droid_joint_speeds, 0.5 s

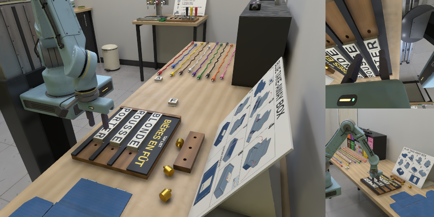R joints 41 31 8 120 -17 34 -126, 415 -247 77, 0 0 -100, -100 0 0, 42. Torso joints 511. Base. Camera 868 -736 473, -34 80 -49, 93 38 -4

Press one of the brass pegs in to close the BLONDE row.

[0.01, -0.02, 0.01, 0.00, 0.00, 0.03, -0.02, 0.42, 0.000, 0.000, -0.001, 0.000]
